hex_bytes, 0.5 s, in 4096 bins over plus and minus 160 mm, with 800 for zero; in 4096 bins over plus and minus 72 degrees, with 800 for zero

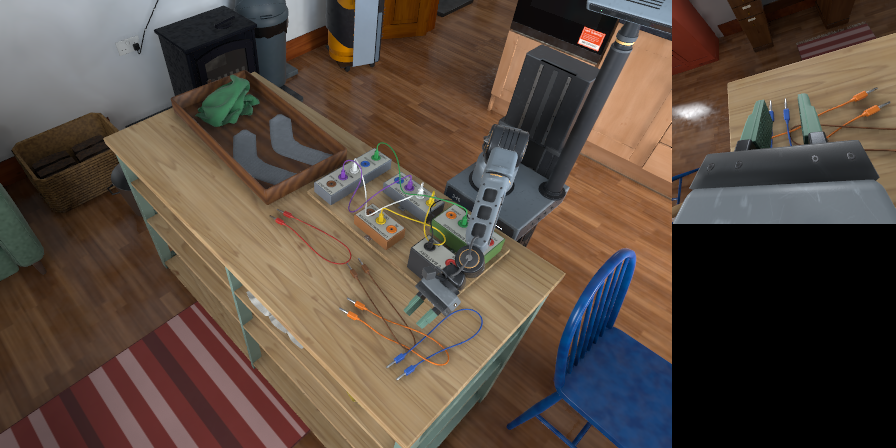R 208 1016 611, -70 49 -52, -60 1 80, 34. Base. Camera 1171, 1 74 67, 100 -1 0

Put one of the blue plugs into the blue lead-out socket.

5B3742B167F47ED7F2A21800800800
